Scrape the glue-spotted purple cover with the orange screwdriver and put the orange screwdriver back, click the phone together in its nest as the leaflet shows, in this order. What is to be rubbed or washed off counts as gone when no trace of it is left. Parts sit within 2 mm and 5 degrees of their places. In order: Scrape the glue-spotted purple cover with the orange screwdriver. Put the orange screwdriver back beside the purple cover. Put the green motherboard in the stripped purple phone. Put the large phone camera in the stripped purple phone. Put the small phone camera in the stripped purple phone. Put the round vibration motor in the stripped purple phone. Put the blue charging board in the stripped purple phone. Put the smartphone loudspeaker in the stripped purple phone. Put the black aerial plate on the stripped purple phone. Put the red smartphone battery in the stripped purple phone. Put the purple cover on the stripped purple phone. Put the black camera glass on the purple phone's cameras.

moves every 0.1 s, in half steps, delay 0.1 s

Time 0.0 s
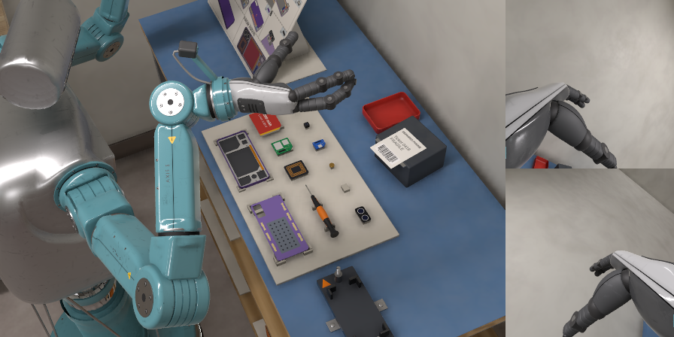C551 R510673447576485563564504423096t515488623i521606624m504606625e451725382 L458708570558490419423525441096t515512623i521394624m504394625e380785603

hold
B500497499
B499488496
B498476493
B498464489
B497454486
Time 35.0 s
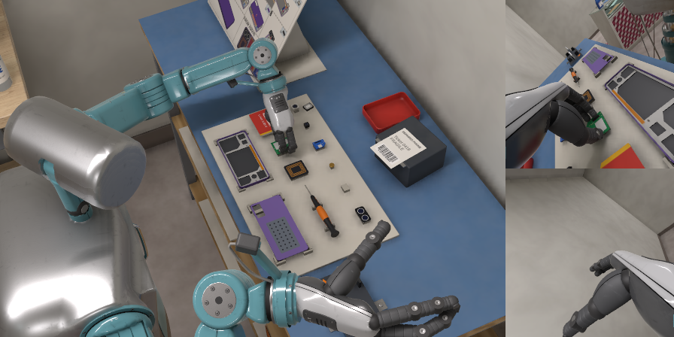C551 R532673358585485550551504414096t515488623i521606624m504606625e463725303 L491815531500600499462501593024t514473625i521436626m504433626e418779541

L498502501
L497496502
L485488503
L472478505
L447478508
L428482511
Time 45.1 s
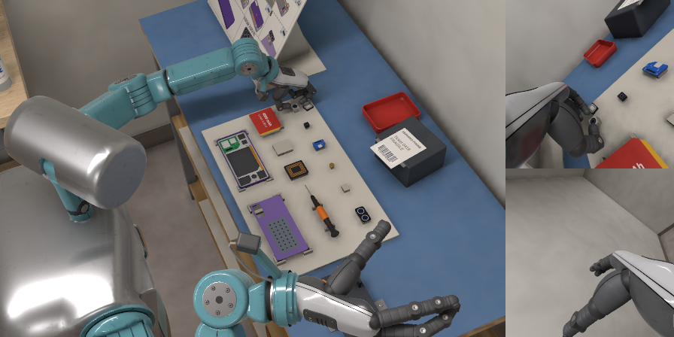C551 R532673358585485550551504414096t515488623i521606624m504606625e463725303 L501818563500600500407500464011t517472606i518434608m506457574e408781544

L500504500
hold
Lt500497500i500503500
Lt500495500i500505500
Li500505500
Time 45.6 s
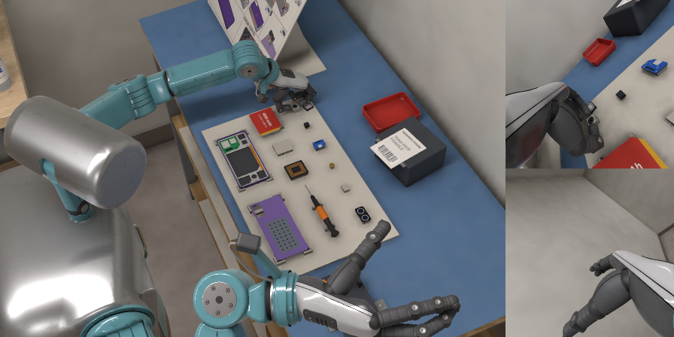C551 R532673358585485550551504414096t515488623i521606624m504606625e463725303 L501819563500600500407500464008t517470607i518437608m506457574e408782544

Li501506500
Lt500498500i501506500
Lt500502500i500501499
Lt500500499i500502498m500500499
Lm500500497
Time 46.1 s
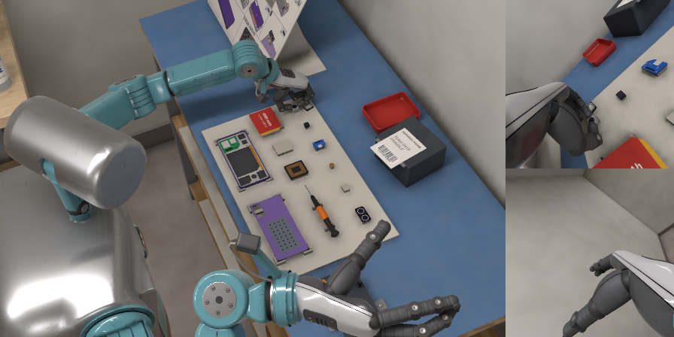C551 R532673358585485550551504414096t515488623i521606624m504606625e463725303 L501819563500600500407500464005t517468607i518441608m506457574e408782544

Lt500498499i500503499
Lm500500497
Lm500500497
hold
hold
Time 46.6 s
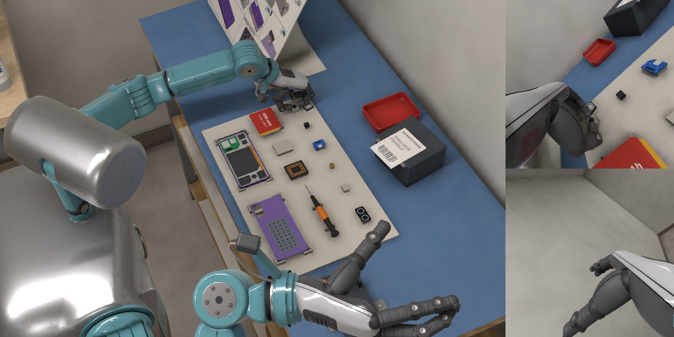C551 R532673358585485550551504414096t515488623i521606624m504606625e463725303 L501819563500600500407500464004t517468607i518441608m506457569e408782544

L498498501
L496492498
L483486490
L466482480
L442482465
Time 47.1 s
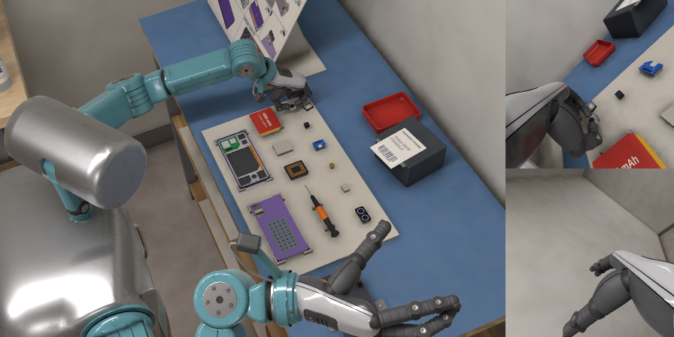C551 R532673358585485550551504414096t515488623i521606624m504606625e463725303 L497816561500600500407500464004t518468607i518441608m506457569e403781545

L421486453e416484522
L409494446e404476523
L408502445e406468519
L417510451498498501500
L430512459
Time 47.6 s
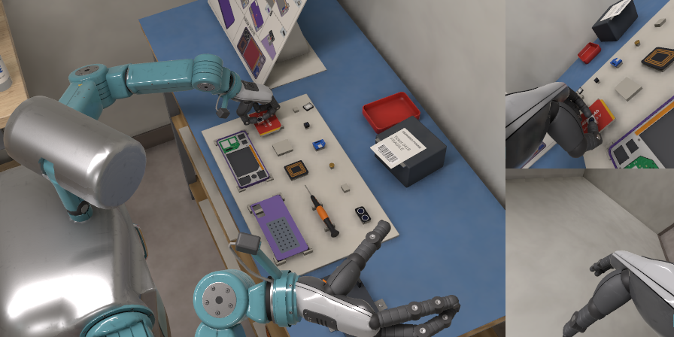C551 R532673358585485550551504414096t515488623i521606624m504606625e463725303 L475815547500600501407501463004t518468607i518441608m506457569e380775550

L449514469
L469514480
L486510490
hold
hold
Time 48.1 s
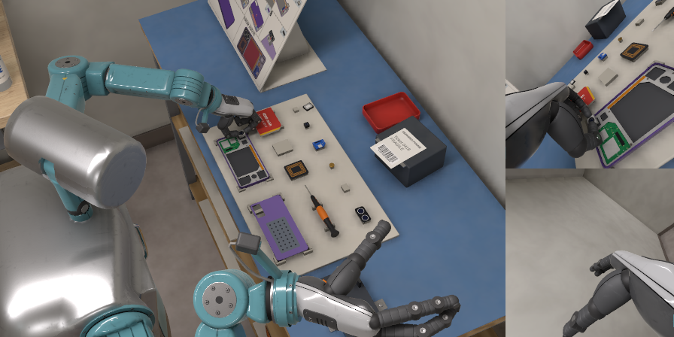C551 R532673358585485550551504414096t515488623i521606624m504606625e463725303 L467818543500600500407500463004t518468607i518441608m506457569e373770550

hold
L499504503492500506500
L499508503486498512500
L500510500
L500508500
L500506500
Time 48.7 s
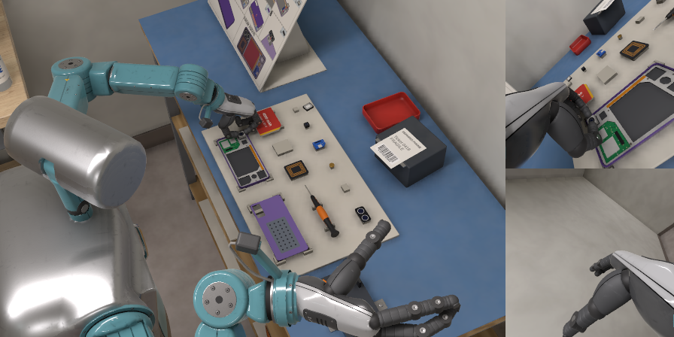C551 R532673358585485550551504414096t515488623i521606624m504606625e463725303 L467819543495600494408493462004t518468607i518441608m506457569e375772550

L500506500
hold
L500506500498500501500
hold
hold
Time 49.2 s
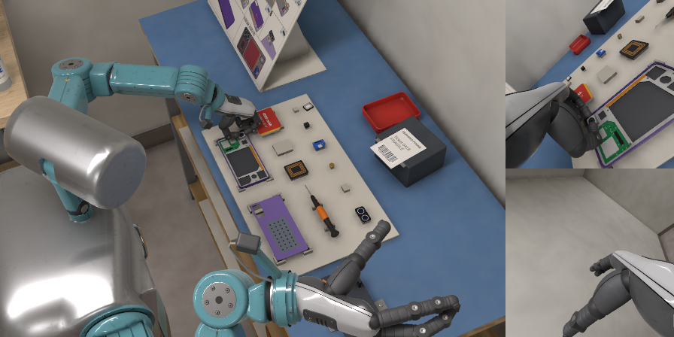C551 R532673358585485550551504414096t515488623i521606624m504606625e463725303 L467820543495600494408493462004t518468607i518442607m506457569e375772550

L499504498
hold
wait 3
L498504497
hold
hold
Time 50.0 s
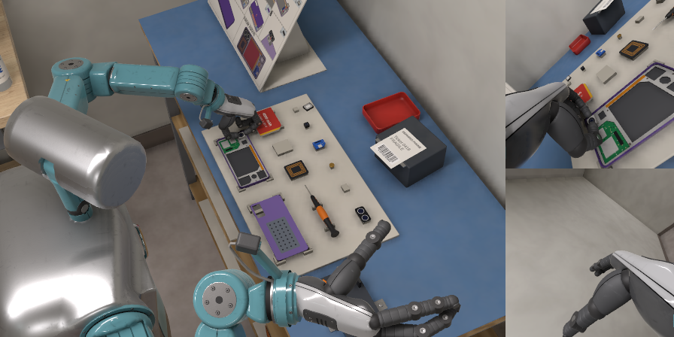C551 R532673358585485550551504414096t515488623i521606624m504606625e463725303 L467820542495600494408493462004t518468607i518441607m506457569e375772550

hold
hold
L500500500500500500500
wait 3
L500502500t500499499i500502500
L499504498t500500499i500501500
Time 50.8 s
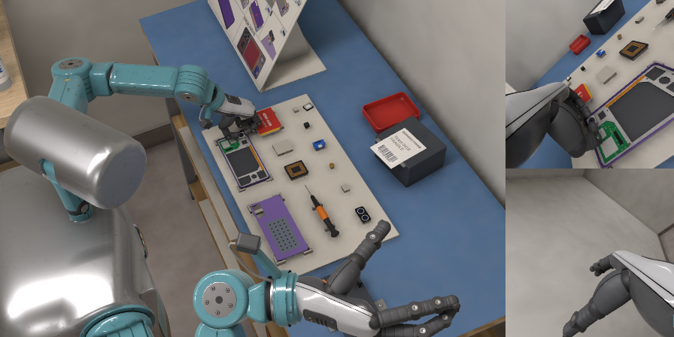C551 R532673358585485550551504414096t515488623i521606624m504606625e463725303 L467819542495600494408493462004t518468607i518441608m506457569e375772550

Lt500501500i500499500
L497506499t500502500i500498500
Lt500503500i500497500
Lt500501500
L500502500i499497501
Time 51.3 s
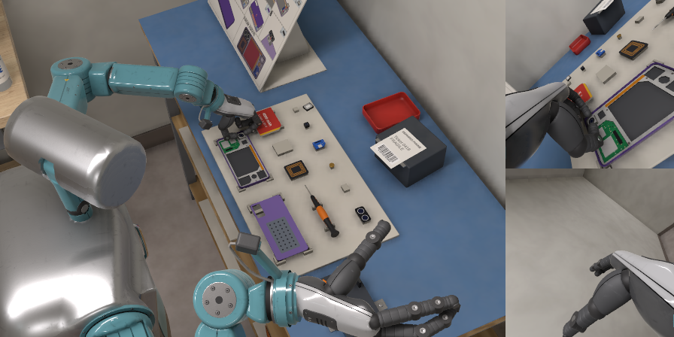C551 R532673358585485550551504414096t515488623i521606624m504606625e463725303 L467820542495600494408493462007t518471607i519440607m506457569e375771550

L500500500
L500496500
L500492500i499497502
L500488500m500500501
L500486500i500499500m500500503
L500488500t500499500i500500499m500500504
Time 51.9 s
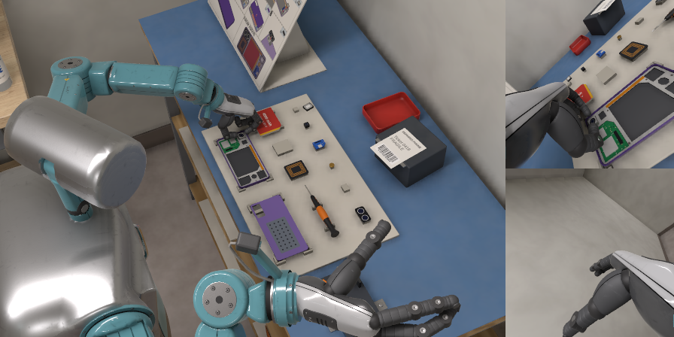C551 R532673358585485550551504414096t515488623i521606624m504606625e463725303 L467818542495600494408493462009t518470607i518437609m506457569e375771551

Lm500500504
hold
hold
L501506502t500496499i501505500m500499501
L502510503t500495499
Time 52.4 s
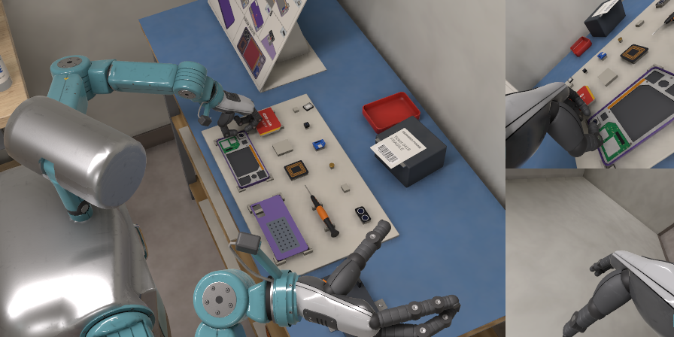C551 R532673358585485550551504414096t515488623i521606624m504606625e463725303 L467817542495600494408493462008t518469607i518437608m506457573e375771551

Li501505500
L501504502t500498500i500505500
L500506500i500505500
L499510498t500499500i501505500
L500508500t500498500i501505499
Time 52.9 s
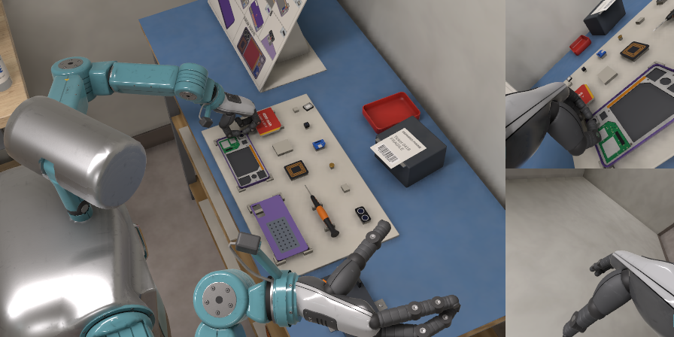C551 R532673358585485550551504414096t515488623i521606624m504606625e463725303 L467819543495600494408493462000t518464606i519445608m506456574e375772550

L500506500t500497500
L501506502t500497501i500502500
L504506502t500497500
Lt500497501
Lt500497501
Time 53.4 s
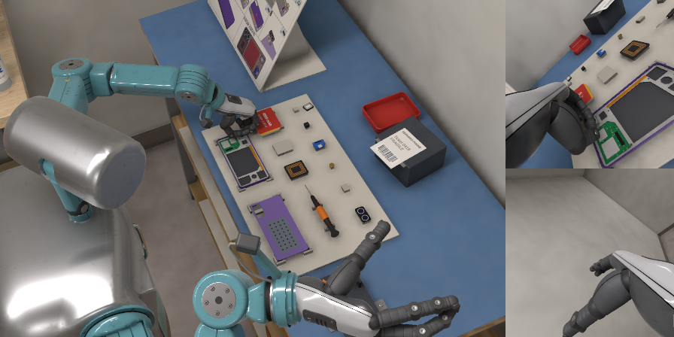C551 R532673358585485550551504414096t515488623i521606624m504606625e463725303 L468820543495600494408493462000t518461606i519448608m506456574e375772550

L500500500t500496501
L499494498t500499499i500503498m500500499
L497486499m500500497
L497480499
L497486499m500500497
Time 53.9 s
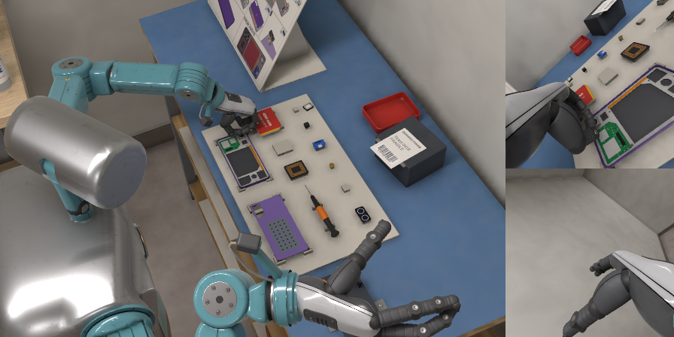C551 R532673358585485550551504414096t515488623i521606624m504606625e463725303 L467817543495600494408493462000t517460606i519449608m506456572e375771551

Lm500500497
hold
Lm500500498
hold
Lt500501500i500498500m500500501
Lt500507501i499491500m500500502
Lt500511501i498487500
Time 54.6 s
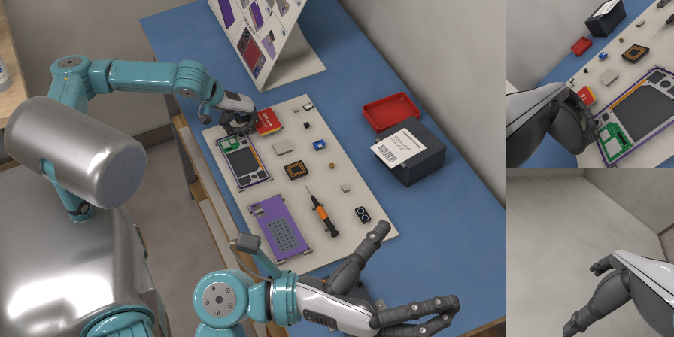C551 R532673358585485550551504414096t515488623i521606624m504606625e463725303 L467816543495600494408493462000t517461606i519448608m506456569e375771551

Lt500510501i498488500m500500502
Lm500500502
Lm500500502
Lt500501499m500500503
hold
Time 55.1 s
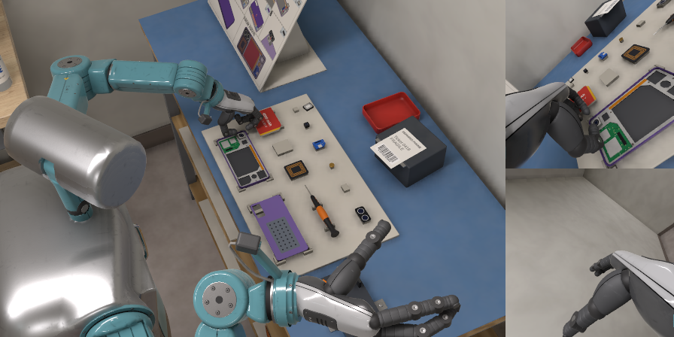C551 R532673358585485550551504414096t515488623i521606624m504606625e463725303 L467816543495600494408493462012t517472607i517434608m506456573e375771551

L500502500503498498500
L499506498508494494500
L497508499510494493500
L497506499508494494500
L499504498505496497500
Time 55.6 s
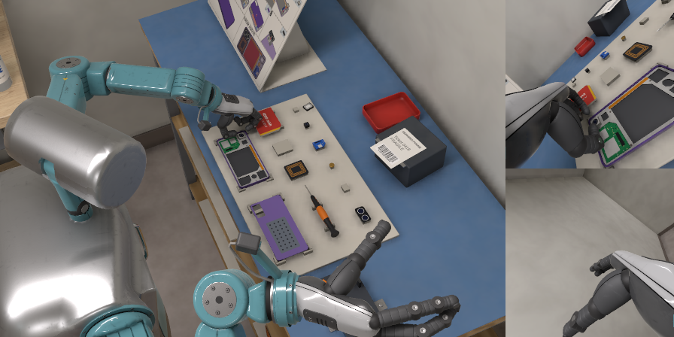C551 R532673358585485550551504414096t515488623i521606624m504606625e463725303 L467818543499600499409499458012t517472606i517434608m507456574e374771550

hold
hold
hold
L500506500
L500510500
L500512500
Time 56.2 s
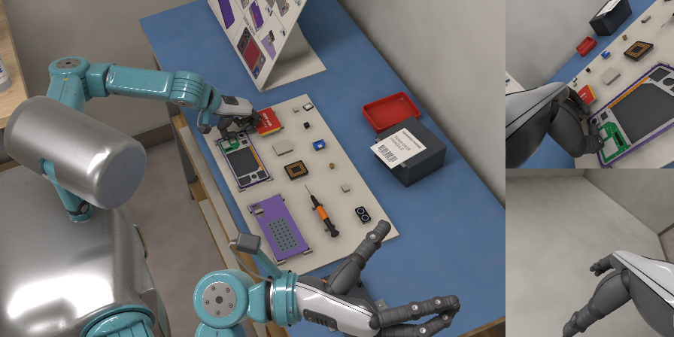C551 R532673358585485550551504414096t515488623i521606624m504606625e463725303 L467819543500600500410500457012t517472606i517434608m507456574e374771550

L500510500
L500506500
Li500501500
L498502501
Lt500495500i500500501
Li500499500
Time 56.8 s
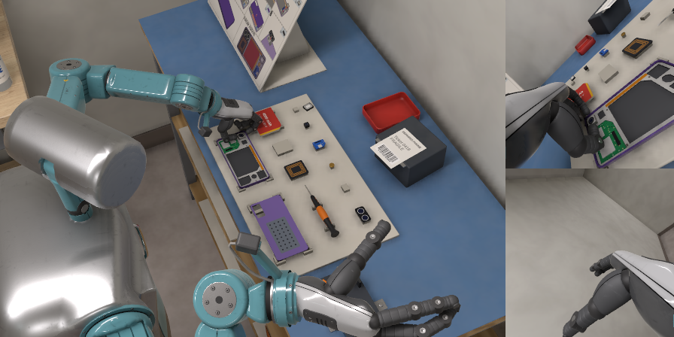C551 R532673358585485550551504414096t515488623i521606624m504606625e463725303 L467820543500600500410500457012t517472606i517434608m507456574e373772550

L500500500i500500499
Li500500499
hold
Lt500499500
Lt500502500i500501500m500500499
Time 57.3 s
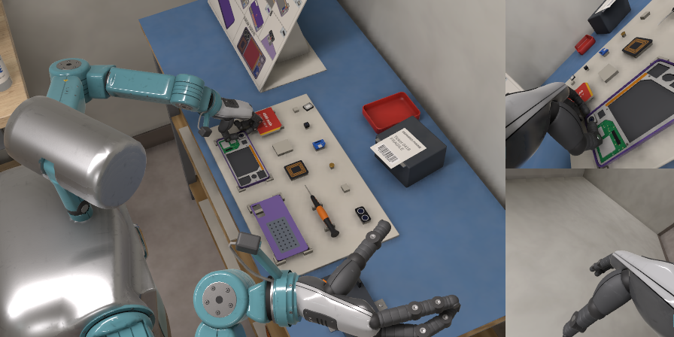C551 R532673358585485550551504414096t515488623i521606624m504606625e463725303 L467820543500600500410500457007t517467606i517434607m506456574e373772550

Li500502500m500500497
Lt500501500
Lm500500497
Lt500499499i500502499m500500497
hold
Lm500500498
hold
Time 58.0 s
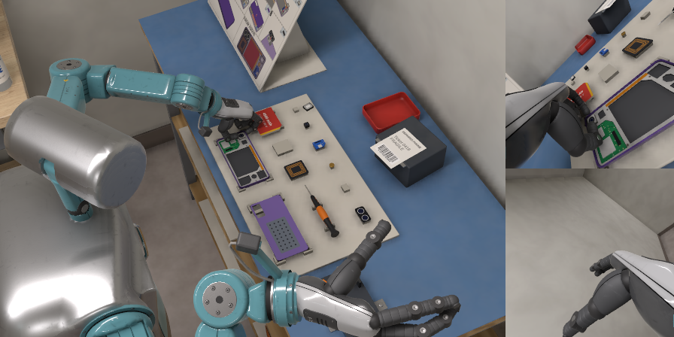C551 R532673358585485550551504414096t515488623i521606624m504606625e463725303 L467820543500600500410500457008t517468605i517434607m507456569e373772550

hold
hold
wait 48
Lt500501501i500501500m500500501
Lt500504501i500499500m500500503
Lt500506501i500498500m500500505
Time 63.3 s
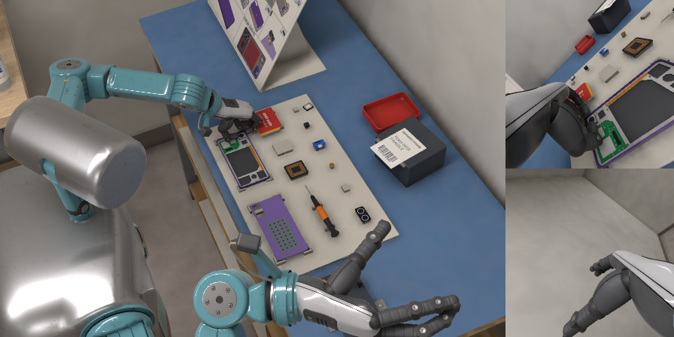C551 R532673358585485550551504414096t515488623i521606624m504606625e463725303 L467820543500600500410500457008t517468606i517434607m507456569e373772550

Lm500500505
Li500498500
hold
L500498500
L500496500
L500490500
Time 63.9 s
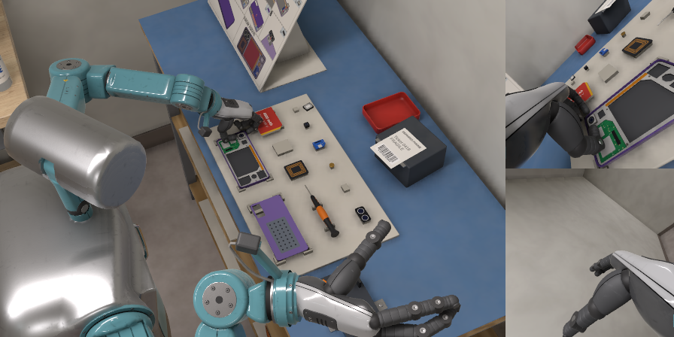C551 R532673358585485550551504414096t515488623i521606624m504606625e463725303 L467820543500600500410500457015t517474606i517432607m507456574e373772550

L500486500
L500486500
L500488500
L500492500
hold
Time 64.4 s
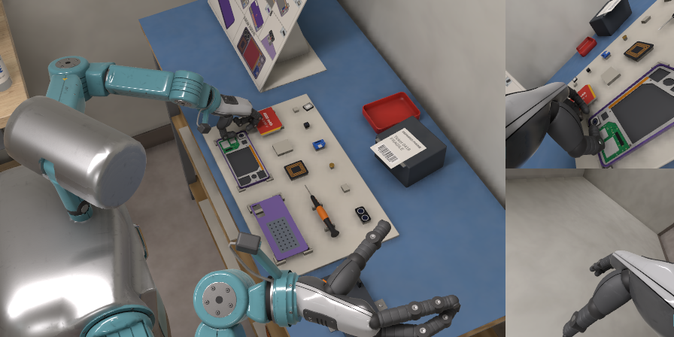C551 R532673358585485550551504414096t515488623i521606624m504606625e463725303 L467817543500600500410500457015t517474606i517432607m507456574e373770550

hold
L514494503t500498500i500501500
L529488504500502500500t500496500i500505500
L549486505t500499500i499500500
L566486508500504500500t500499499i500501499m500500498
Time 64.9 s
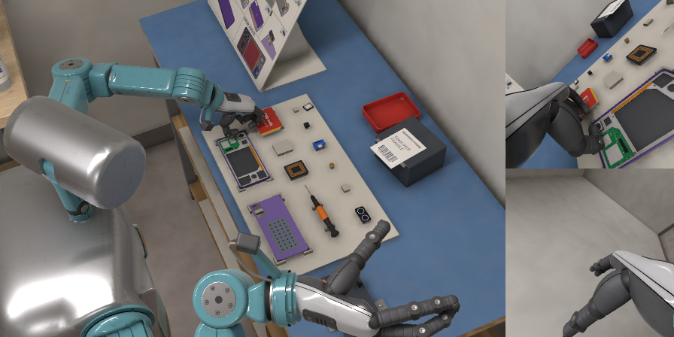C551 R532673358585485550551504414096t515488623i521606624m504606625e463725303 L471815543500600500409500458011t518471606i517434607m507456574e379775550

L583488508t500501500i500502500m499500500
L592492509500504500500i500501500
L594498510502504499500t500499500i500502500m500500499
L590502511502504499500i500502500m500500501
L579504509i500501500m501500500
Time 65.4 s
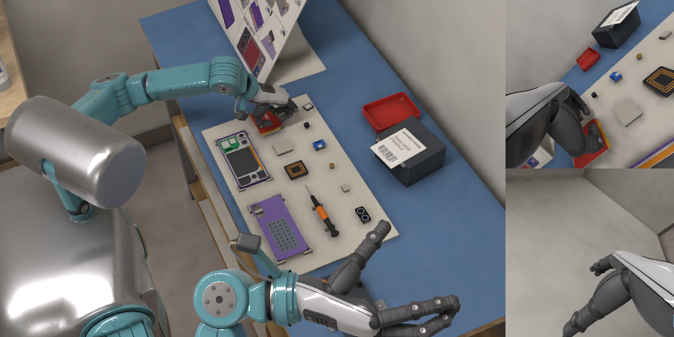C551 R532673358585485550551504414096t515488623i521606624m504606625e463725303 L494813546499600500408499461011t517471606i518435607m506456573e403783544

L566506508501502497500t500498500i500502500m500500498
L547506504t500500501i500501500m500500501
L529504504502502499500t500499500i500502500m500500499
L514502503i500500501m500500502
hold
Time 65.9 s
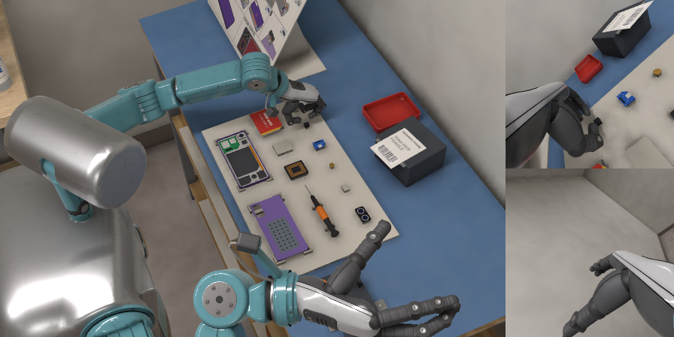C551 R532673358585485550551504414096t515488623i521606624m504606625e463725303 L507814547500600500407500463008t517470606i518437608m506457573e414783540

Li500499500
hold
L500502500
L500508500
L500514500
L500518500
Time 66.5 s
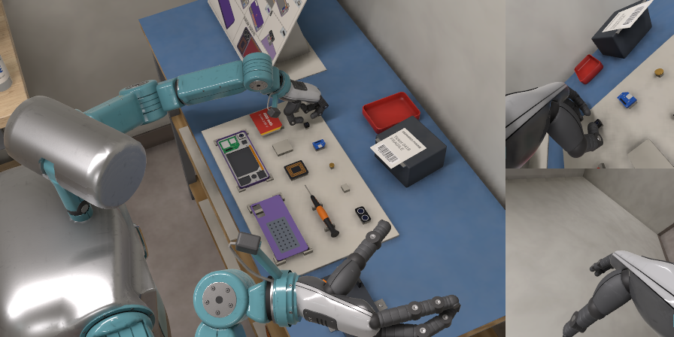C551 R532673358585485550551504414096t515488623i521606624m504606625e463725303 L507815547500600500407500463008t517469606i518436608m506456574e414783540

L499518498
L500514500
L500508500
hold
L498502501
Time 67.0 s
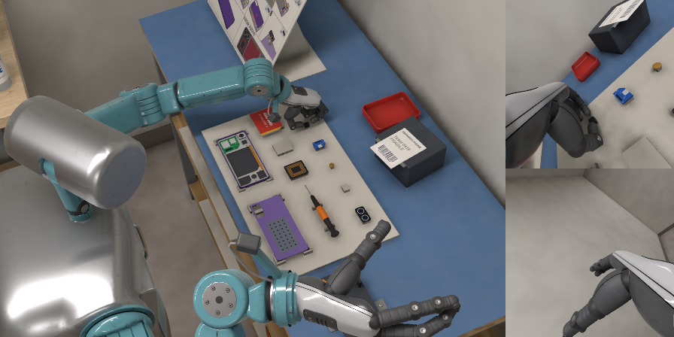C551 R532673358585485550551504414096t515488623i521606624m504606625e463725303 L507819547500600500407500463008t517469606i518436608m506456574e413785540

Lt500498501i500503500
L500500500t500496500i500505500
Lt500496500
Lt500497500i501505500
Li501505500
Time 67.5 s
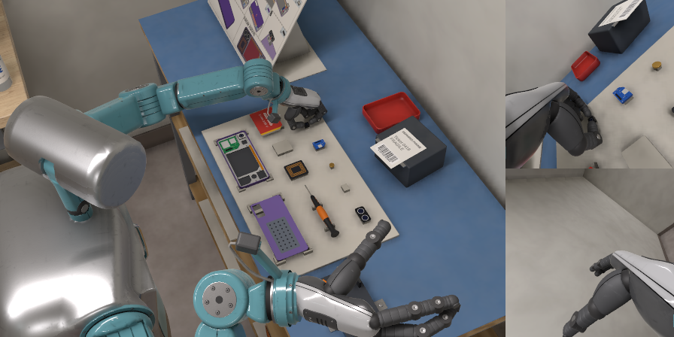C551 R532673358585485550551504414096t515488623i521606624m504606625e463725303 L507819547500600500407500463003t518466606i518440608m506457574e413785540

Lt500498500i501505500
Lt500501499i500501499
Li500501498m500500497
Lt500498498i500503498
Lm500500497
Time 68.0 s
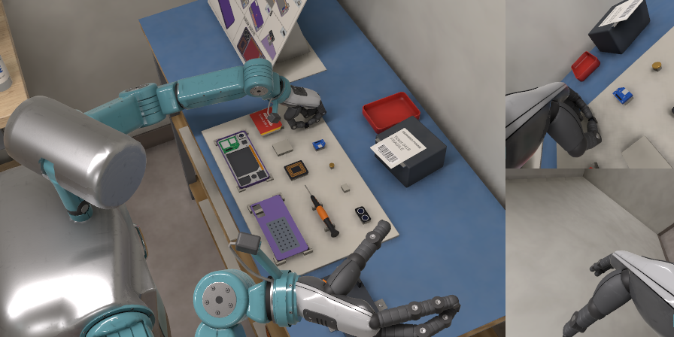C551 R532673358585485550551504414096t515488623i521606624m504606625e463725303 L507819547500600500407500463002t517466606i519443607m506456573e413785540

Lm500500497
Lt501498499m500500497
hold
hold
L500496500
